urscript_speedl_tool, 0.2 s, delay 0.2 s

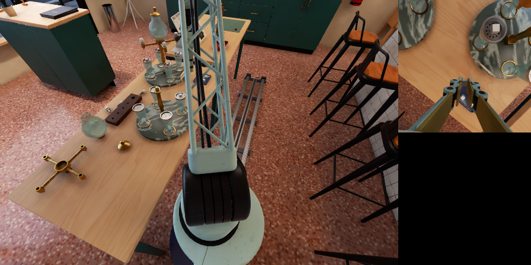R -59 597 1039, 1 100 3, -22 -3 97, 15. Base. Camera 727, 0 78 62, 100 0 0

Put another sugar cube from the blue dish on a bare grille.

speedl(in_tool([0.192, -0.146, -0.088, 0.02, -0.02, -0.17]), a=5)
rq_move(242)
set_base([0.000, 0.000, 0.00])
